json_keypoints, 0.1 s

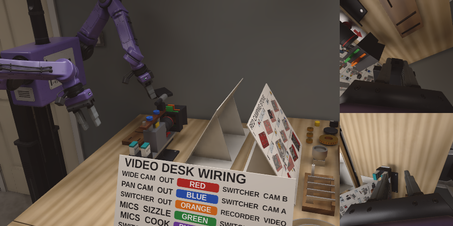R 459 -282 268, 30 6 -95, -93 -19 -30, 41. L 470 199 214, 24 22 -95, -69 72 0, 28. Base. Camera 1199 -1226 755, -38 85 -37, 92 38 -8
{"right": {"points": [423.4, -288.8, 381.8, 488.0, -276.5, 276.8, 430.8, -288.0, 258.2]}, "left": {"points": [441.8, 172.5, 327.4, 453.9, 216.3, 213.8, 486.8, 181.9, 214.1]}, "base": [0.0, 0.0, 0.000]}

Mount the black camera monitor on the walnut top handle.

{"right": {"points": [428.2, -286.2, 374.3, 493.4, -240.4, 279.5, 448.2, -272.0, 252.9]}, "left": {"points": [408.8, 140.8, 326.2, 447.9, 167.3, 215.4, 455.5, 148.8, 215.5]}, "base": [-0.1, 0.0, 0.000]}
